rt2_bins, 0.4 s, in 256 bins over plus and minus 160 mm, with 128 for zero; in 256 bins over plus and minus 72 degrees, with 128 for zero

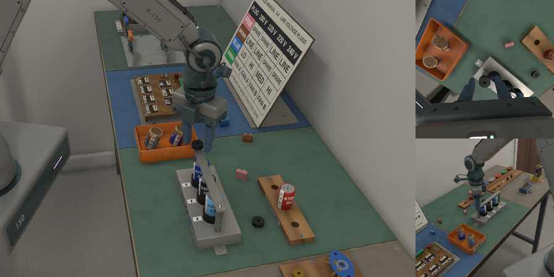R 511 137 967, 0 0 -100, 91 -41 0, 44. Base. Camera 620 -697 1592, -8 80 -59, 99 14 4

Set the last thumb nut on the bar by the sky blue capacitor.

0 145 115 147 128 128 145 152 128 128 128
